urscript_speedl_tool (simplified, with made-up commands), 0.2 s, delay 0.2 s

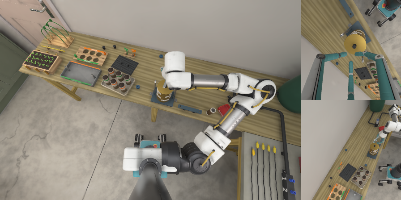R 102 673 396, 3 95 31, -99 7 -10, 30, tips 0 -21 199, 18 11 199, -19 11 199. Base. Camera 960, 0 93 36, 100 0 0

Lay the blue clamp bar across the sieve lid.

speedl(in_tool([0.000, 0.000, 0.000, 0.00, 0.00, 0.00]), a=5)
rq_move(209)
set_thumb([0.000, 0.000, 0.000])
set_index([0.000, 0.000, 0.000])
set_middle([0.000, 0.000, 0.000])
set_base([0.000, 0.000, 0.00])
